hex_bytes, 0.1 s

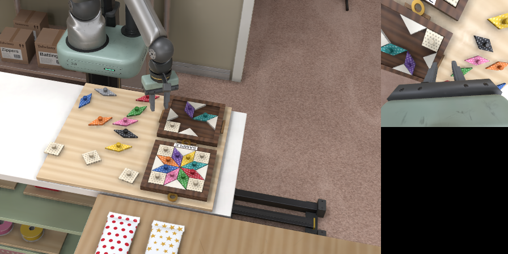R -25 1179 1360, 0 100 0, -94 0 -35, 36. Camera 1265, 5 68 73, 100 -7 0

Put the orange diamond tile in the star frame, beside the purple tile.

7A09298027FC7FF7CAAD0
